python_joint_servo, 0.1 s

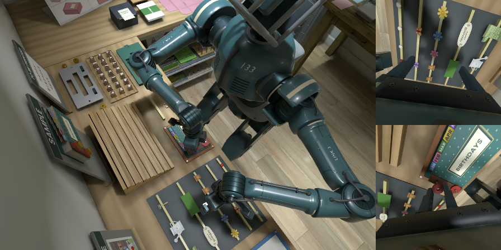R joints 73 4 -87 102 -100 85 145, 303 103 70, -14 16 -98, -75 -66 0, 26. L joints 101 75 -107 122 89 -83 -44, 369 322 111, 0 0 -100, 100 -1 0, 110. Torso joints 368. Base. Camera 609 367 936, -33 -37 -87, -83 55 9
right.servo_j([1.266, 0.067, -1.515, 1.775, -1.746, 1.489, 2.537])
right.gripper.move(0.026)
left.servo_j([1.760, 1.307, -1.865, 2.122, 1.553, -1.449, -0.776])
left.gripper.move(0.110)
torso.move(0.368)
base.move(0.000, 0.000, 0.000)

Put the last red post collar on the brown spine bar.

right.servo_j([1.261, 0.088, -1.518, 1.777, -1.748, 1.483, 2.518])
right.gripper.move(0.022)
